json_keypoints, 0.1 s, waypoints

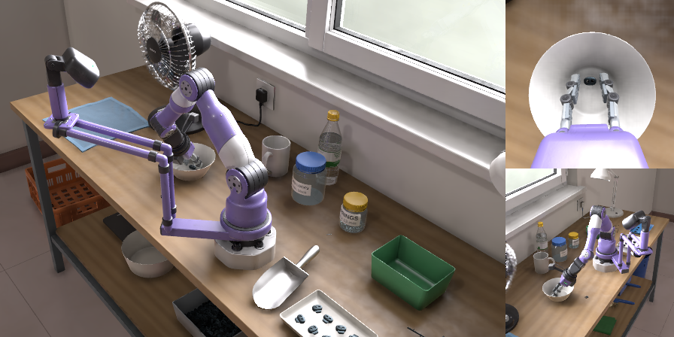R 328 186 23, 54 -19 -82, -32 -95 0, 32. Camera -1056 -85 924, 84 6 -55, 8 -100 2
{"arm": {"points": [263.0, 208.3, 121.4, 336.8, 210.2, 23.3, 320.0, 161.3, 23.3]}}

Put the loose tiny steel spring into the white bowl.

{"arm": {"points": [259.7, 203.8, 159.8, 333.1, 204.8, 61.5, 315.8, 156.1, 61.6]}}
